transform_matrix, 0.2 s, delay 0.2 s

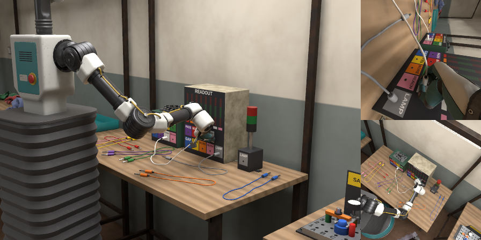R 547 -432 942, 77 -19 -60, 24 97 0, 0, tips 14 40 106, 20 47 107, 7 45 62, -10 43 56, -22 42 51. Base. Camera -1026 -1400 1435, 79 58 -21, 59 -81 0
matrix: -0.584 0.242 0.775 0.547 0.145 0.970 -0.194 -0.432 -0.799 -0.001 -0.602 0.942; gripper: 0.000; thumb: 0.014 0.040 0.106; index: 0.020 0.047 0.107; middle: 0.007 0.045 0.062; ring: -0.010 0.043 0.056; little: -0.022 0.042 0.051
base: 0.000 0.000 0.000

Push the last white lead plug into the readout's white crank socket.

matrix: -0.585 0.241 0.774 0.552 0.145 0.971 -0.192 -0.430 -0.798 0.000 -0.603 0.950; thumb: 0.022 0.065 0.088; index: 0.025 0.028 0.088; ring: -0.010 0.043 0.057; little: -0.021 0.042 0.051
base: 0.000 0.000 0.001
